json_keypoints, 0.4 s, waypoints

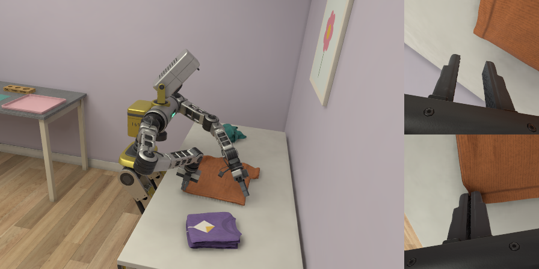R 250 -258 808, -23 9 -97, 97 -1 -23, 2. L 562 -258 833, 50 -50 -71, 16 85 -50, 29. Base. Camera 514 -1608 1735, -13 90 -41, 98 18 8
{"right": {"points": [277.4, -269.0, 924.7, 239.3, -258.0, 810.9, 260.7, -258.2, 805.8]}, "left": {"points": [502.8, -198.0, 918.3, 566.1, -237.1, 821.0, 558.4, -279.3, 845.5]}, "base": [0.0, 0.0, 0.000]}

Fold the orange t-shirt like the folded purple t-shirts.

{"right": {"points": [277.4, -269.0, 924.7, 240.3, -258.1, 810.7, 259.8, -258.2, 806.1]}, "left": {"points": [493.0, -188.2, 957.2, 551.0, -223.8, 855.4, 547.6, -266.3, 880.3]}}
